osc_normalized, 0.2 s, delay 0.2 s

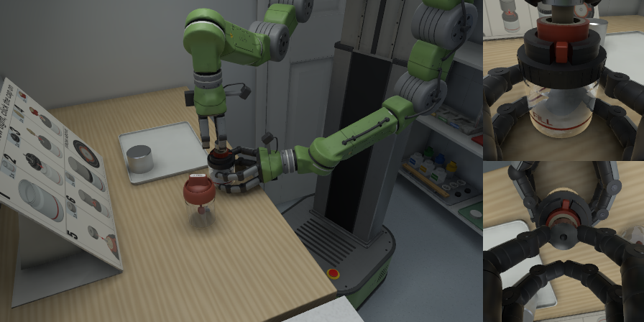R 529 -46 117, -1 0 -100, 54 84 0, 20, tips 19 -17 146, 18 18 146, -18 5 142, -18 -5 142. L 512 -37 30, 75 -64 -14, -65 -76 0, 57, tips 18 35 145, 18 -39 147, -18 -39 147, -18 35 145. Base. Camera 962 533 571, -55 -61 -58, -74 68 -1

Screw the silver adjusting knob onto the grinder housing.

[-0.044, -0.013, -0.001, -0.002, 0.000, -0.659, 0.93, 0.000, 0.000, 0.000, 0.000, 0.000, 0.000, 0.000, 0.000, 0.000, 0.000, 0.000, 0.000, 0.000, 0.000, 0.000, 0.000, 0.000, 0.000, 0.33, 0.000, 0.000, 0.000, 0.000, 0.000, 0.000, 0.000, 0.000, 0.000, 0.000, 0.000, 0.000, 0.000, 0.000, 0.000]
